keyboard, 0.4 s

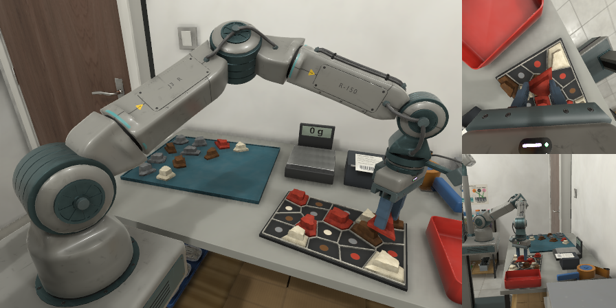R 323 369 458, -2 100 1, -82 -1 -58, 40. Base. Camera 455, 0 43 90, 100 1 0

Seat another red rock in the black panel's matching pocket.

> d18 f13 s17 e4 x10
